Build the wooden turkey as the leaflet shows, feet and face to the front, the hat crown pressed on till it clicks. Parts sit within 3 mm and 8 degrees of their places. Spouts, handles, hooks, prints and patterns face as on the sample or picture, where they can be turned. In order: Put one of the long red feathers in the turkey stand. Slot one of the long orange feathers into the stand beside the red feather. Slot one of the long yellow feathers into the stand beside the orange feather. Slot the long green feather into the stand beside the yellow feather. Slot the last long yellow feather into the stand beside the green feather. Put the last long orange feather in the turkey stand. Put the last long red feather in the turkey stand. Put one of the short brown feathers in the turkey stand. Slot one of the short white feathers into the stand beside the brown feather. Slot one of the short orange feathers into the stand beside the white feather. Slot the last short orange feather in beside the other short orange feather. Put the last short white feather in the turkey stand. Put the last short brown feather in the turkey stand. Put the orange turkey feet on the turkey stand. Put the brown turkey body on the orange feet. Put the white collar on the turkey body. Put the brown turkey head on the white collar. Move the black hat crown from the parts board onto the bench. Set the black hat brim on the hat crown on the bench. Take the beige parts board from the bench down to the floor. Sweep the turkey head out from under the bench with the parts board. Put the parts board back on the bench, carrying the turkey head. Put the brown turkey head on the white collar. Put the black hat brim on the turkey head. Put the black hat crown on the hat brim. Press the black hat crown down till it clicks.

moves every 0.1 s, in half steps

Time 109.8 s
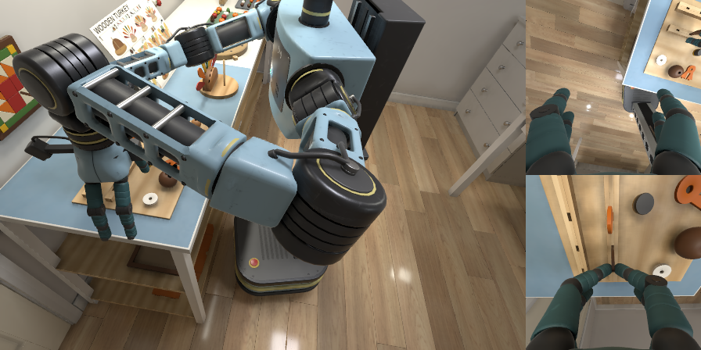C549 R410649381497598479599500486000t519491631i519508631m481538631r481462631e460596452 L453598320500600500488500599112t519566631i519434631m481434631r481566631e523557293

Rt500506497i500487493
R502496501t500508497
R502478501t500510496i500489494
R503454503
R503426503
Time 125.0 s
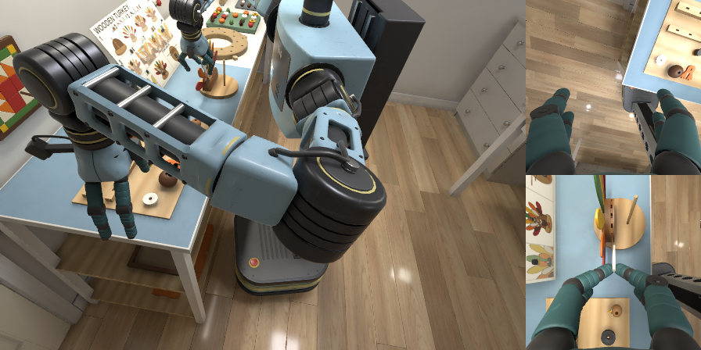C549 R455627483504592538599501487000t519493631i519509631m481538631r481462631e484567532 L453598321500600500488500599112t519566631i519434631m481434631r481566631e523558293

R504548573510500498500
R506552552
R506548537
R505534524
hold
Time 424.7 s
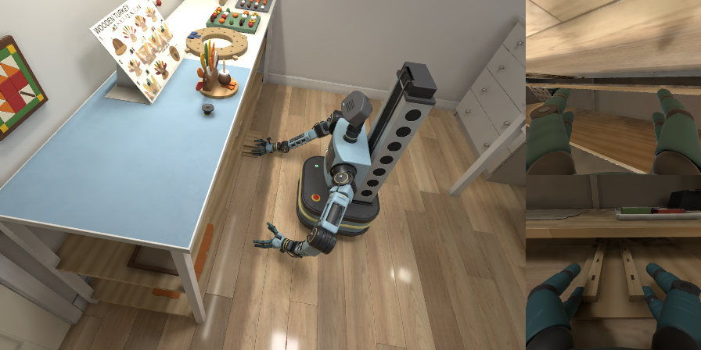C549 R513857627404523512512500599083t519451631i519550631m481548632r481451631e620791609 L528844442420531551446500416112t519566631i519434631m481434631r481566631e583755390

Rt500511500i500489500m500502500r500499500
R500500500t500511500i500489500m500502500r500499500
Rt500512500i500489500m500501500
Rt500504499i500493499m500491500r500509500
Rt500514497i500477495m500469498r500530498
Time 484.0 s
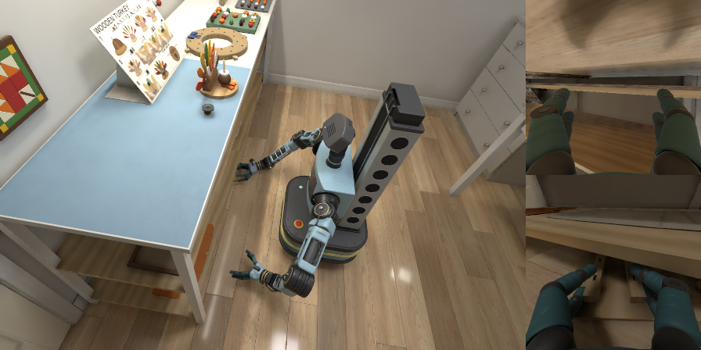C549 R486857561408524469469500595043t519470631i519530631m481548631r481454632e582783573 L501844399420531551446500416112t519566631i519434631m481434631r481566631e555755347

R491498475499512502500
R491498475499512502500
R493498475500512500500
R495498481
hold
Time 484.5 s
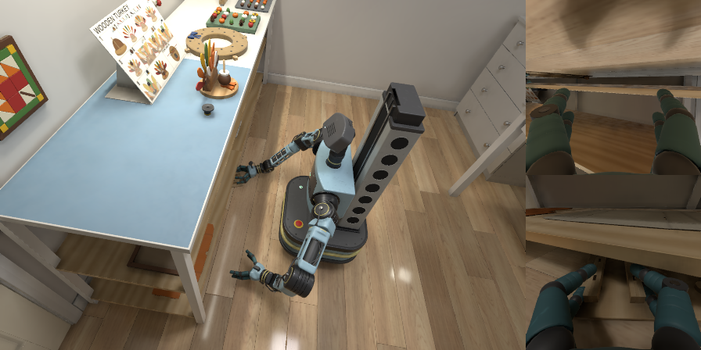C549 R485858556406524475474500597043t519470631i519530631m481548631r481454632e584785571 L501844399420531551446500416112t519566631i519434631m481434631r481566631e555755347

hold
hold
hold
hold
hold
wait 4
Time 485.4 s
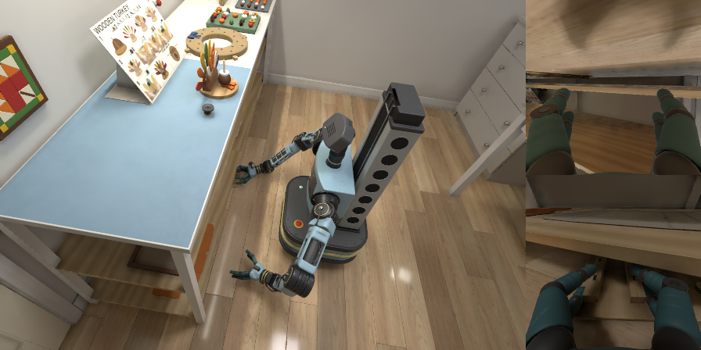C549 R484857556406524476475500597043t519470631i519530631m481548631r481454632e585785571 L501844399420531551446500416112t519566631i519434631m481434631r481566631e555755347

hold
hold
hold
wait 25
R500498496
R498498490500498500500
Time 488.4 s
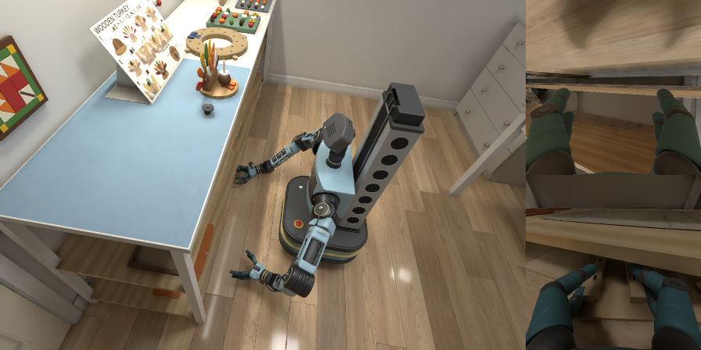C549 R484858556406524476475500597043t519470631i519530631m481548631r481454632e585785571 L501844399420531551446500416112t519566631i519434631m481434631r481566631e555755347

R498498484
R499498482500496500500
R500498480
R500498480499494502500
R500498480
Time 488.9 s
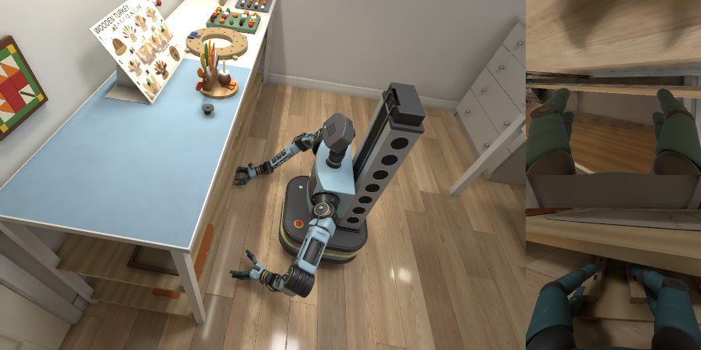C549 R484858553406524475475500597043t519470631i519530631m481548631r481454632e585786571 L501844399420531551446500416112t519566631i519434631m481434631r481566631e555755347

R500498480500492500500
R500498478500492500500
R500498478
R500498478500490500500
R499498478
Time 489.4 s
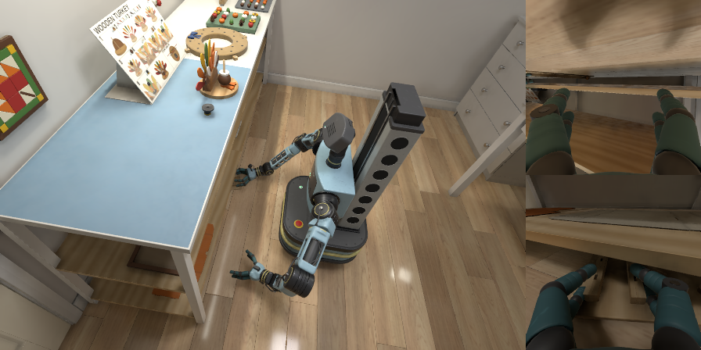C549 R484858550406524474474500596043t519470631i519530631m481549631r481455632e585786570 L501844399420531551446500416112t519566631i519434631m481434631r481566631e555755347

R499496476
R499496476499490502500
R499496476499488502500
R499498476
R500496478500488500500
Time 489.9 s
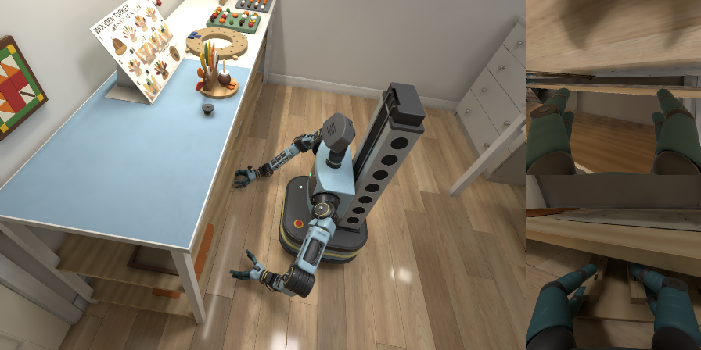C549 R484858547407524472472500596043t519470631i519530631m481549631r481455632e585787569 L501844399420531551446500416112t519566631i519434631m481434631r481566631e555755347

R500496478
R500496478500488500500
R500498478
R499498478499488502500
R499496476
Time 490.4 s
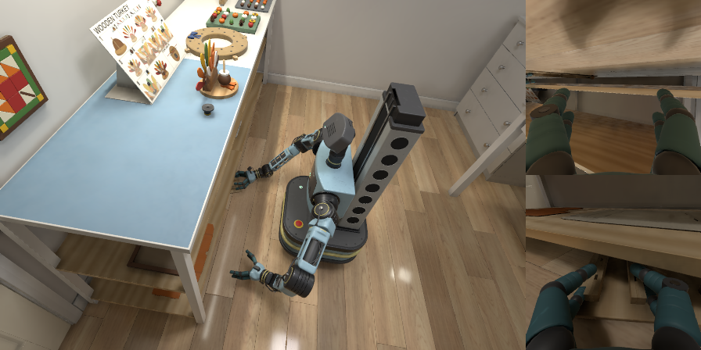C549 R483858543408524470469500595043t519470631i519530631m481549631r481455632e584787569 L501844399420531551446500416112t519566631i519434631m481434631r481566631e555755347

R499496476500488500500
R499496476500488500500
R500496478500488500500
R500496478
R500496478500488500500
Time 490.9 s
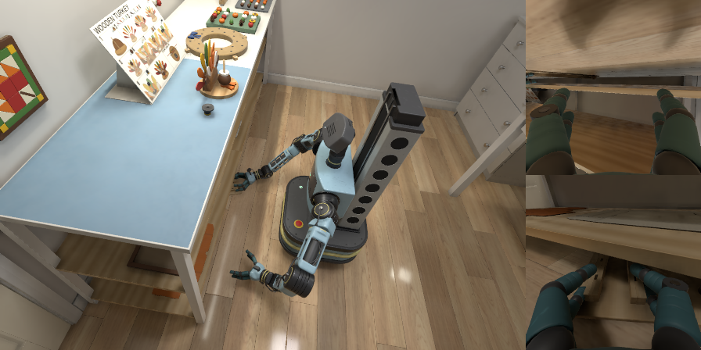C549 R483858540408524468467500594043t519470631i519530631m481549631r481455632e584787569 L501844399420531551446500416112t519566631i519434631m481434631r481566631e555755347

R500496478
R501496483
hold
hold
R500496494499492502500
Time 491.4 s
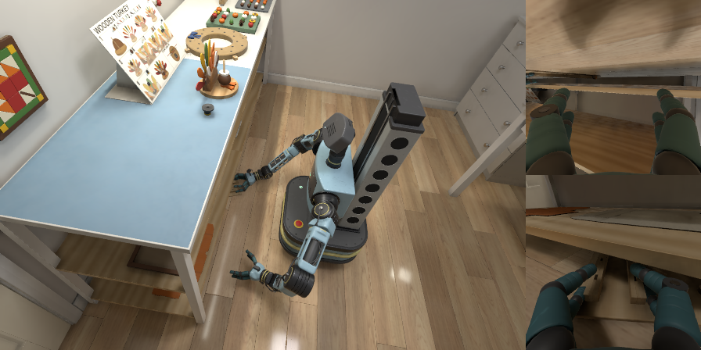C549 R483858538409525467466500594043t519470631i519530631m481549631r481455632e583788568 L501844399420531551446500416112t519566631i519434631m481434631r481566631e555755347

hold
hold
hold
hold
hold
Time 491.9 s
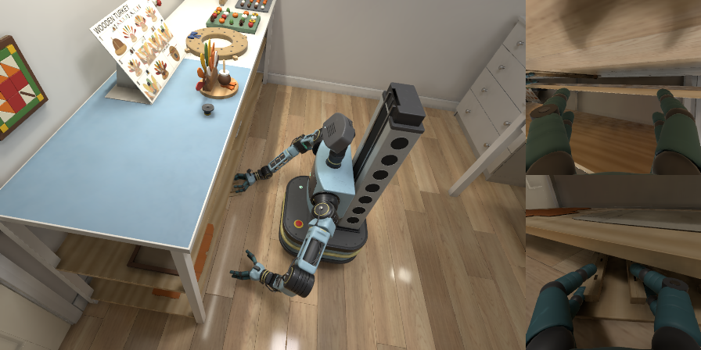C549 R483858538409524466465500594043t519470631i519530631m481549631r481455632e583788568 L501844399420531551446500416112t519566631i519434631m481434631r481566631e555755347

hold
hold
hold
hold
hold
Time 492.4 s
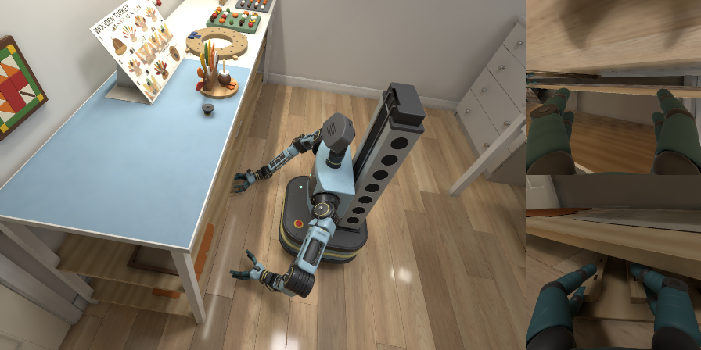C549 R483857537409524465464500593043t519470631i519530631m481549631r481455632e583787568 L501844399420531551446500416112t519566631i519434631m481434631r481566631e555755347

R501498498
hold
hold
hold
hold
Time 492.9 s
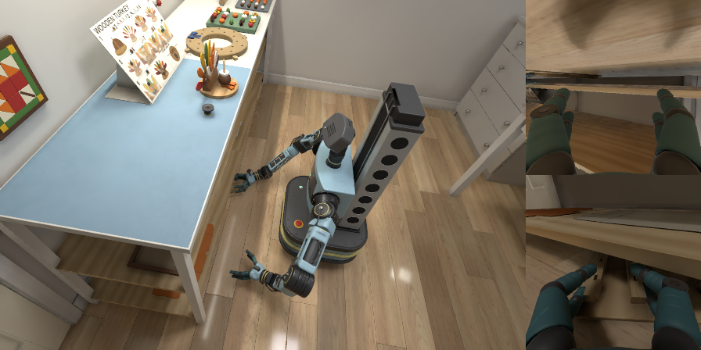C549 R483858537410524464463500593043t519470631i519530631m481549631r481455632e583787568 L501844399420531551446500416112t519566631i519434631m481434631r481566631e555755347

hold
hold
hold
hold
hold
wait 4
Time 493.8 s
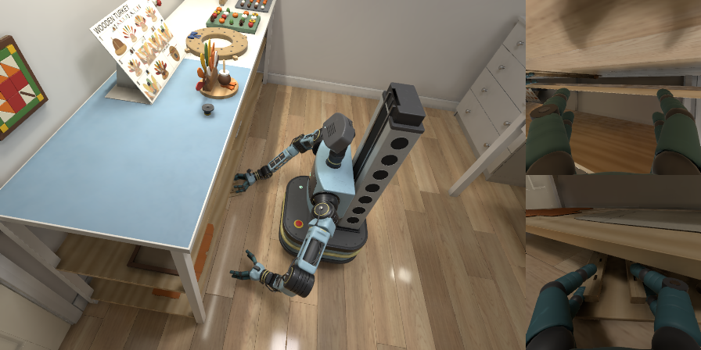C549 R483857537410524464463500593043t519470631i519530631m481549631r481455632e582787568 L501844399420531551446500416112t519566631i519434631m481434631r481566631e555755347

hold
hold
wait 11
R501498498500498500500
R500498494500496500500
R501498492
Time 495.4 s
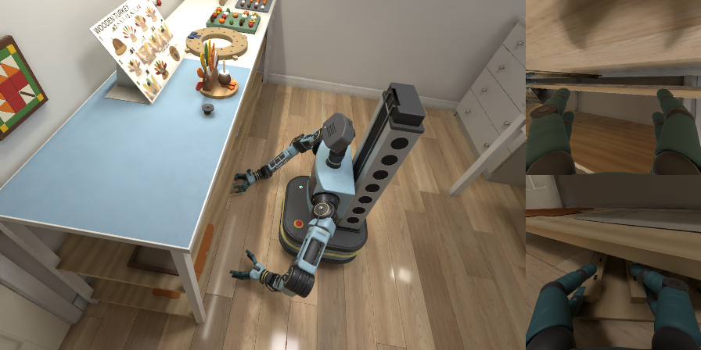C549 R483857537410524463462500593043t519470631i519530631m481549631r481455632e582787568 L501844399420531551446500416112t519566631i519434631m481434631r481566631e555755347

R501498487500494500500
R501496487
R501496487500494500500
R503496488500492500500
R503498488
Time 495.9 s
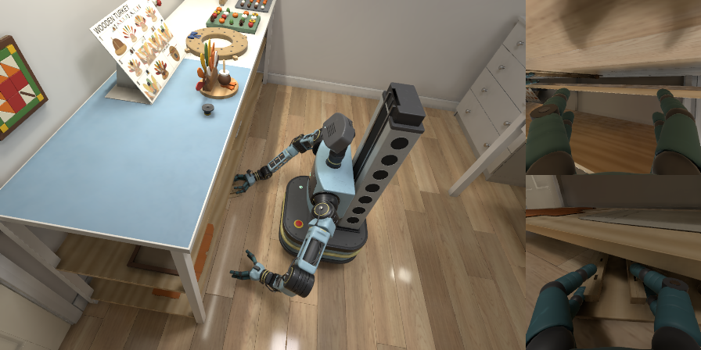C549 R483857535411524462461500592043t519470631i519530631m481549631r481455632e582787568 L501844399420531551446500416112t519566631i519434631m481434631r481566631e555755347

R503498488500490500500
R502498486
R502496486500490500500
R502496486499490502500
R502496486499488502500
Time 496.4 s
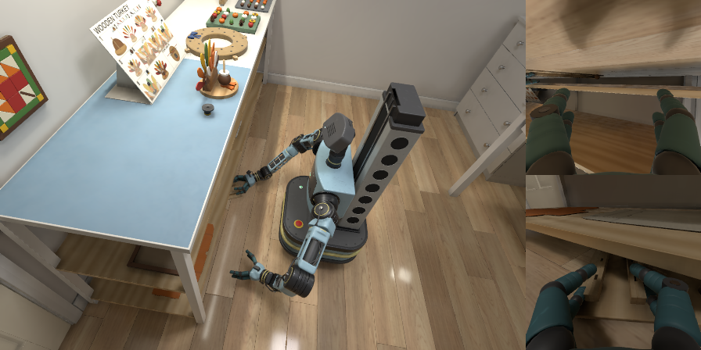C549 R484858533411524461459500591043t519470631i519530631m481549631r481455632e582787568 L501844399420531551446500416112t519566631i519434631m481434631r481566631e555755347

R502498486
R502496486500488500500
R503496488500488500500
R504496486500488500500
R504496486500488500500
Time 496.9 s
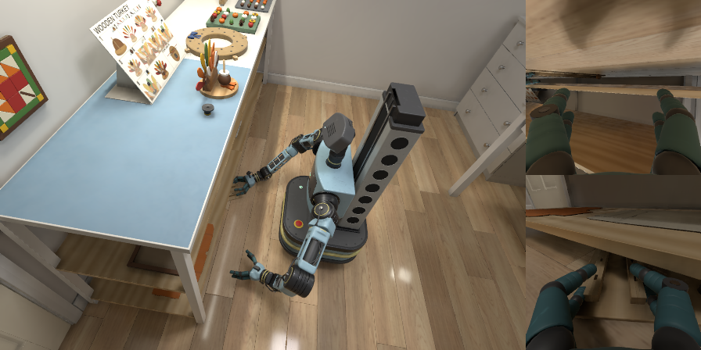C549 R484858531413524458456500590043t519470631i519530631m481549631r481455632e581787568 L501844399420531551446500416112t519566631i519434631m481434631r481566631e555755347

R501496487500488500500
R501496487500488500500
R501496487499488502500
R501498487499488502500
R502498490
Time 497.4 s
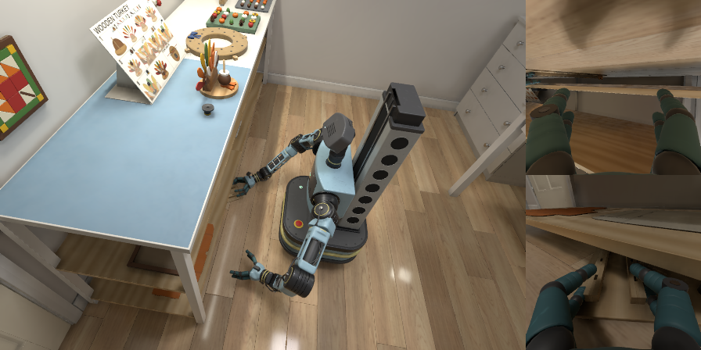C549 R484857529414524455453500588043t519470631i519530631m481549631r481455632e580787568 L501844399420531551446500416112t519566631i519434631m481434631r481566631e555755347

hold
hold
hold
hold
hold
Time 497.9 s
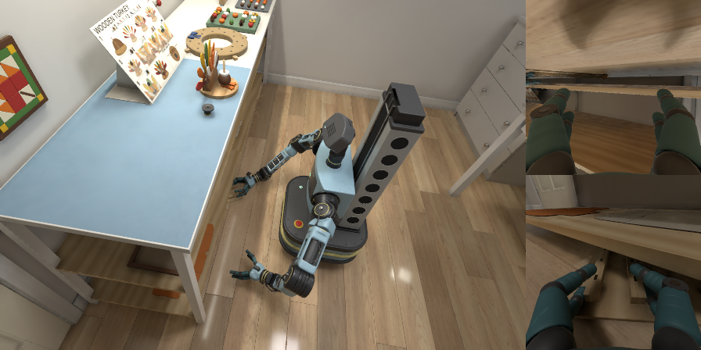C549 R484858528415524453452500588043t519470631i519530631m481549631r481455632e579787568 L501844399420531551446500416112t519566631i519434631m481434631r481566631e555755347

hold
hold
hold
hold
hold
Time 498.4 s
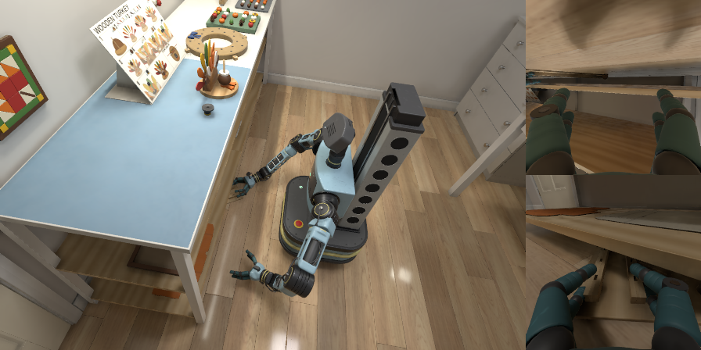C549 R484858528415524453451500587043t519470631i519530631m481549631r481455632e579787568 L501844399420531551446500416112t519566631i519434631m481434631r481566631e555755347

hold
hold
hold
hold
hold
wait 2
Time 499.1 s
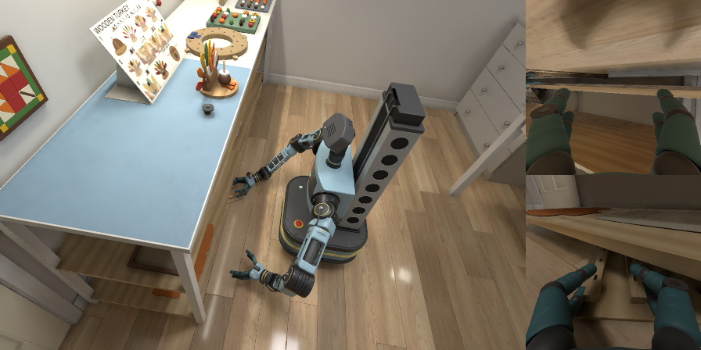C549 R484858528416524452451500587043t519470631i519530631m481549631r481455632e579786568 L501844399420531551446500416112t519566631i519434631m481434631r481566631e555755347

hold
hold
hold
hold
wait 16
R497496488500504500500
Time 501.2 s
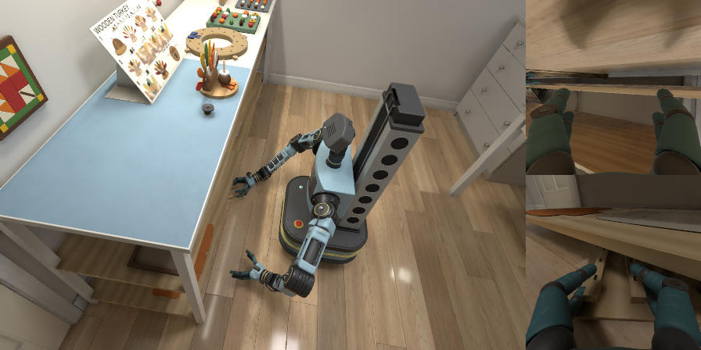C549 R484858528416524452450500587043t519470631i519530631m481549631r481455632e578786568 L501844399420531551446500416112t519566631i519434631m481434631r481566631e555755347

R492496477500508500500
R491496466500512500500
R490498463500514500500
R490498463500516500500
R489498465500516500500
